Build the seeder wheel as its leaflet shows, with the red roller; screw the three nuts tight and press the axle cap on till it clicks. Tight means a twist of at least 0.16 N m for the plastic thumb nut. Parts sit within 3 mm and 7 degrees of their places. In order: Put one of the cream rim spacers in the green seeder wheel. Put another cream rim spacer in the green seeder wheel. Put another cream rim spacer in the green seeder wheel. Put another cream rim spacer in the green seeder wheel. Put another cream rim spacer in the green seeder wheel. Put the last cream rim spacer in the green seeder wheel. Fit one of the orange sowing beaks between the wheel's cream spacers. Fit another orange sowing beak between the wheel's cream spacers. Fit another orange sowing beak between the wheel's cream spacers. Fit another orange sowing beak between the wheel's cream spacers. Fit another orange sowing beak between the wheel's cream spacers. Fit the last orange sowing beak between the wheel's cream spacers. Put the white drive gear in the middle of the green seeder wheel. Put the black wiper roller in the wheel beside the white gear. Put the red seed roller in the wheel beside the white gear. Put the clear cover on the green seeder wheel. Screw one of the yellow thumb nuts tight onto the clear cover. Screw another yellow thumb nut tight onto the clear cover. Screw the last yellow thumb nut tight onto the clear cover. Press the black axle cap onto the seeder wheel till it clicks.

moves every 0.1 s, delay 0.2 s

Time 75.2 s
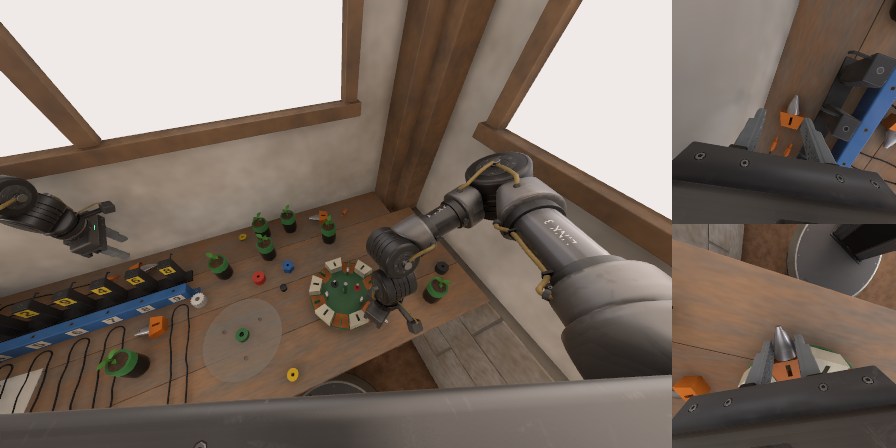C549 R529662304500600500437500423029e576567333 L339639348506597524549518415050e348547276 E497550

R500500500500500500521
hold
hold
hold
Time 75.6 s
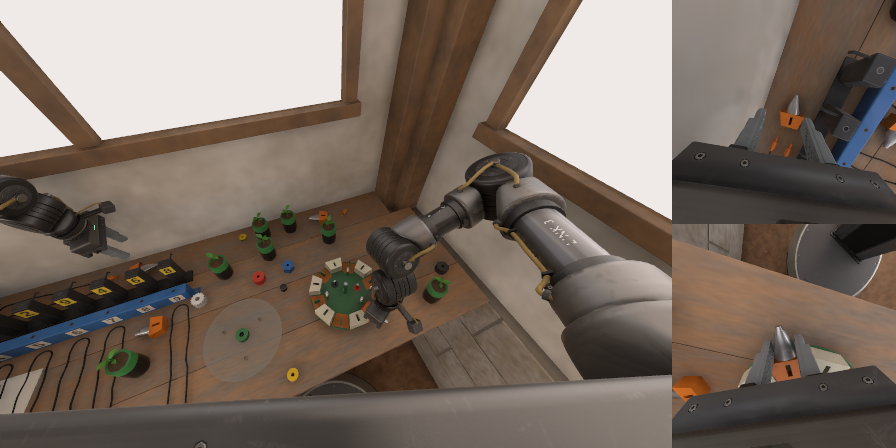C549 R529662304500600500437500423029e576567333 L340639348506597524549518415050e348547276 E497550

hold
R500492499 L500507499
R500483500500501500500 L500517499
R502475505500507500500 L500530499500499500500
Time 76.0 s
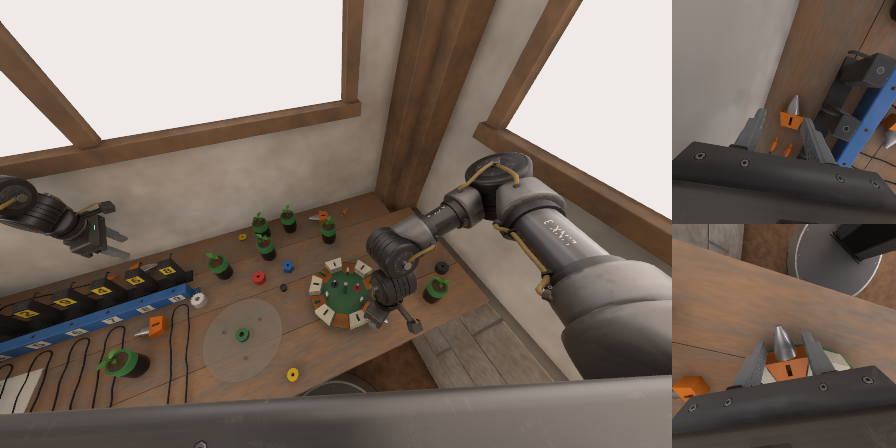C549 R529662304500600500437500423050e576567333 L340640348506597524549518415050e348547276 E497550

R505473512500517500500 L500538499
R511478527500527500500 L501537498497500499500
R517487543500535500500e533480495 L502530498494500498500
R523495555500539500500e539486492 L502520499494500498500
